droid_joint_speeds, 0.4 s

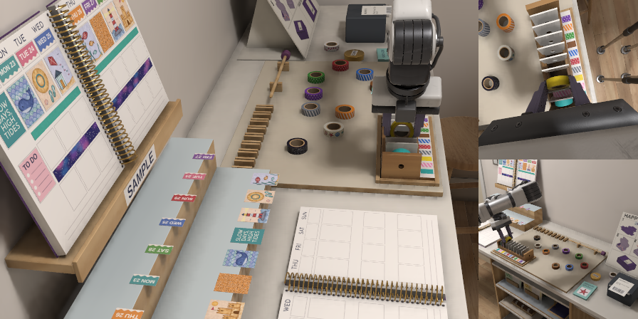R joints 23 106 -107 128 -87 91 2, 557 133 92, 7 -41 -91, -99 -17 0, 42. Torso joints 648. Camera 442 1105 647, 35 -77 -53, -93 -37 -8

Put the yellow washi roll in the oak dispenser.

[0.55, -0.16, 0.20, 0.18, -0.11, -0.46, -0.28, 0.64, 0.000]
